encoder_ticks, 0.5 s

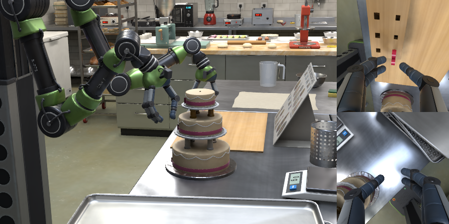R joints 6 8 133 23 -100 129, 520 -250 254, 26 -22 -94, -65 -76 0, 36, tips 0 -27 145, 12 26 147, -12 26 146. L joints 27 15 103 21 -87 159, 539 405 138, -7 -11 -99, 100 -1 -7, 28, tips 0 23 146, 12 -22 147, -12 -22 147. Torso joints 690. Base. Camera 849 -1681 656, -21 94 -26, 98 21 -2
2116,2134,3558,2311,905,3520,36,0,-27,145,12,26,147,-12,26,146,2361,2215,3221,2284,1057,3856,28,0,23,146,12,-22,147,-12,-22,147,690,0,0,2048

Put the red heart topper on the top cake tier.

2116,2134,3558,2311,905,3520,37,0,-27,145,12,26,147,-12,26,147,2358,2194,3182,2281,1117,3834,28,0,23,146,12,-23,147,-12,-22,147,690,0,0,2048
